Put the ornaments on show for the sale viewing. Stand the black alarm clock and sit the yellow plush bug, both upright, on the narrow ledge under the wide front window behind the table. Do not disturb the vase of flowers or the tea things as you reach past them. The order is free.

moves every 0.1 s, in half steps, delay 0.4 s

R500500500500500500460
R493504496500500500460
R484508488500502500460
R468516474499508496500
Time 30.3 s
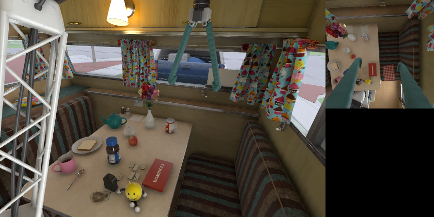C523 R534550426500600500588500452190e439466343

R452526462497516490460
R442528456498522486460
R446530455499526482460
R448528456499528482460
R448526456499530482460
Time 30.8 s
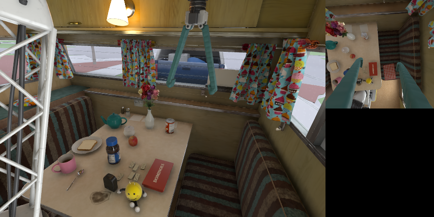C523 R528554421503600499585497447172e430463336

R449528458500530484460
R447528459501530483460
R449528458503528482460
R449528458503528482460
R449528458505528482462
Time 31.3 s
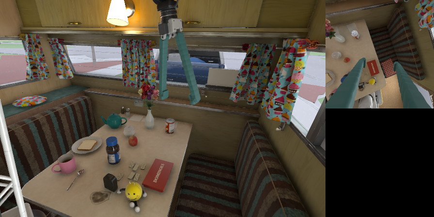C523 R513562409520598495565483426146e408459318

R449528458505528482500
R448528456508528483500
R449532458508528483500
R448528456508528483500
R449530458510526485500
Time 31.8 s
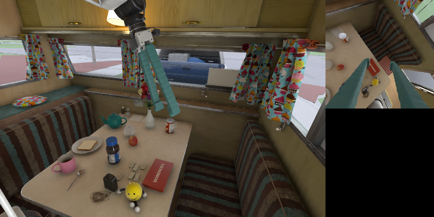C523 R499570397537592491539475411102e393459298

R449530460510526485500
R452530462510526485500
R454530463510524485500
R454528463511522487500
R455528465511522487500
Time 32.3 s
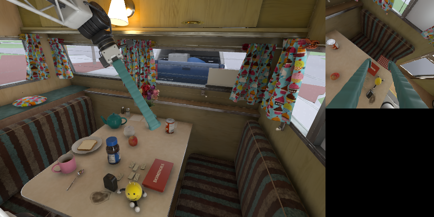C523 R487577387551585488514478403091e389460284

R457530466511522489500
R460530468511520489500
R457530466509518489500
R455532465508516492500
R457532466509514493500
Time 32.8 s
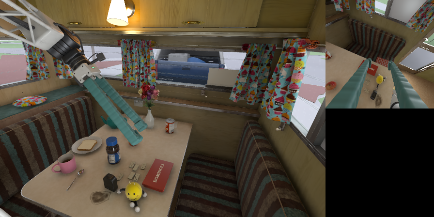C523 R474586376564575485488490401091e396462272

R465526472504510499500
R476520480501506502500
R487510491
hold
hold
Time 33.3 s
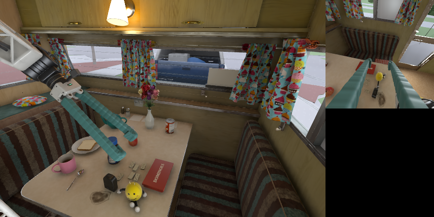C523 R464593368571568484477501403091e403462272

R500500500499502502500
R500504500
R500514500e500514500
R500528500e501530498
R500538500e501540498
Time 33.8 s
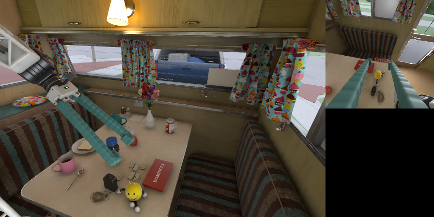C523 R461595366570569482475500403091e404462272

R500548500e501540504
R500552500e499540504
R500546500e501542502
R500542500e499542498
R500542500e499542496
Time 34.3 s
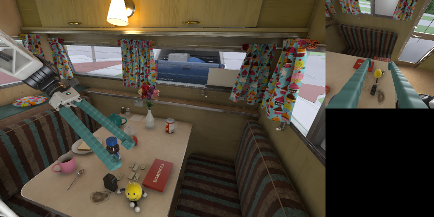C523 R461604366570570482475500403091e404469273

R500542500e501542496
R500540500e501544496
R500542500e501544498
R500542500e501544498
R500542500e501544498
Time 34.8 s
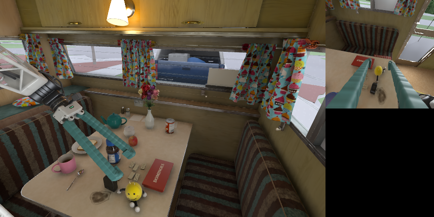C523 R461616366570569482475500403091e404481274

R500540500e501544496
R502532499e502544491
R502520499e502532491
R500508500
hold
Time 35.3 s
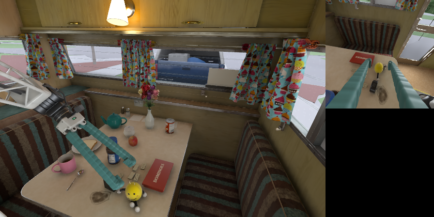C523 R461628366570569482475500403091e404493274

hold
hold
R504510499
R508520498
R515530494
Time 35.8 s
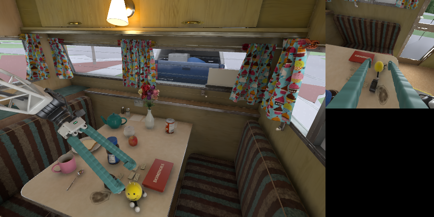C523 R461630366570569482475500403091e404497273

R521538492500498500460
R521542494500498500460
R519538495502498499460
R517532495
R515528496501500502460
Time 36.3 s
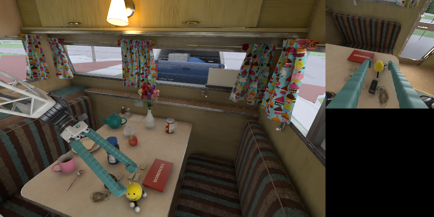C523 R464635365570569482475500403091e403496275

R512520499501500502460
R508512498500498500466
hold
R502506499
hold
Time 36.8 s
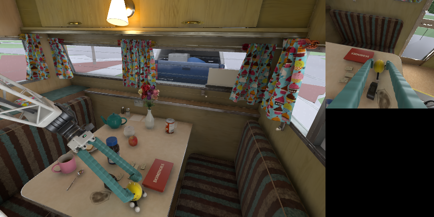C523 R469645364570569482475499403060e400496279

hold
hold
hold
hold
hold
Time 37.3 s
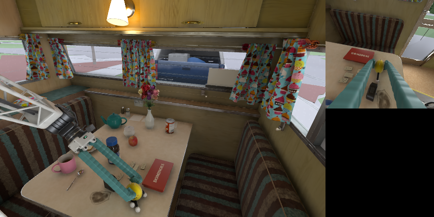C523 R469645364570569483476499403048e400496279

hold
R500496500
R500486500
R501468504
R504450507
R507430510
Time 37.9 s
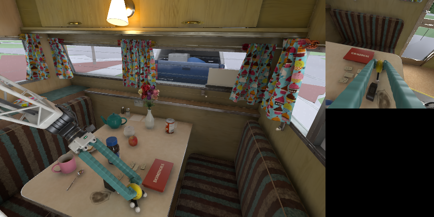C523 R469645364570569483476499403037e400496279

R511418518
R516410527499496498500
R522406535499490498500
R528408548501484498500
R535414559501480496500
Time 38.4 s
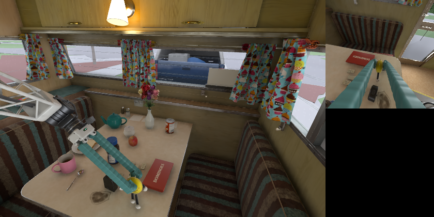C523 R470632366569570483476500403037e399497270

R540426568500478494500
R544436575500476494500
R548448582501476496500
R551456585501476496500
R552466589501476496500
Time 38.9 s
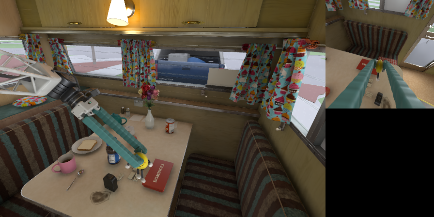C523 R478608379570571491488500401037e396499264

R553474593503476495500
R556478594503476495500
R553480593503474495500
R553482593503474495500
R553480593503476495500
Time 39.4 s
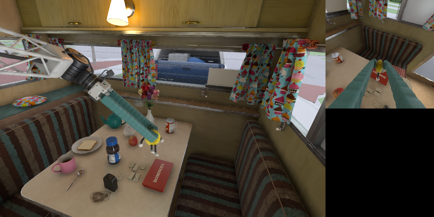C523 R491595401570571506509499400037e391497273

R556482596501476498500
R554482595501476498500
R553482593503476495500
R553482593503476495500
R556484594502476493500
